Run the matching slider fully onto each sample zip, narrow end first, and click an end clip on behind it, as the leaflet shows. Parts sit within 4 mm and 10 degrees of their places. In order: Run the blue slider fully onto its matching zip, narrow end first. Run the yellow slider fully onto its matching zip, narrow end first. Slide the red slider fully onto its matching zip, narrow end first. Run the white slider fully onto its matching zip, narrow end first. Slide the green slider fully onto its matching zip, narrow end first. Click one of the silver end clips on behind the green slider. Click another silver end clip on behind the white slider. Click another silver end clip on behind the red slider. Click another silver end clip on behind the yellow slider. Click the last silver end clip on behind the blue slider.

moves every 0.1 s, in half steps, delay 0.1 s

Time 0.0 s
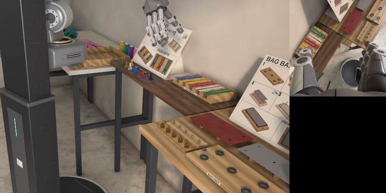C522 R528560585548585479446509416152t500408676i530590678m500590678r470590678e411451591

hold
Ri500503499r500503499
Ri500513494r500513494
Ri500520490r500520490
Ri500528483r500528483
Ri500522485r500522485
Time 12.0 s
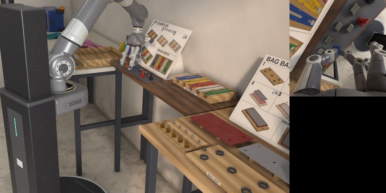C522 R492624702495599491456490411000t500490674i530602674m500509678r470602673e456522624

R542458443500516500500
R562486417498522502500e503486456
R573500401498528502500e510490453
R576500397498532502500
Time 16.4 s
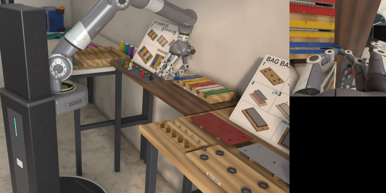C522 R547623649489599494413487453000t500491674i530600675m500510678r470600675e472528606

R508498502
R509500504
R509500506
R509500506
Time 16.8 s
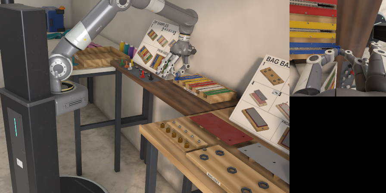C522 R549623649489599494413487453000t500491674i530600675m500510678r470600675e473529607

R509500504
R509500504
R509498506
R509500506
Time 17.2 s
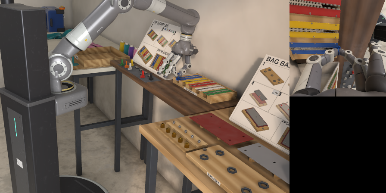C522 R551623650489599494413487453000t500491674i530600675m500510678r470600675e475530608

R509500506
hold
hold
hold
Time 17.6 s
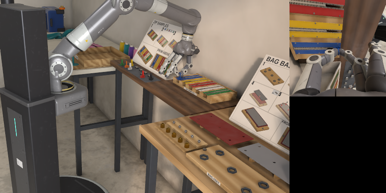C522 R552623651489599494413487453000t500491674i530600675m500510678r470600675e476532609

R509498504
R520500510
R530500514
R531500517
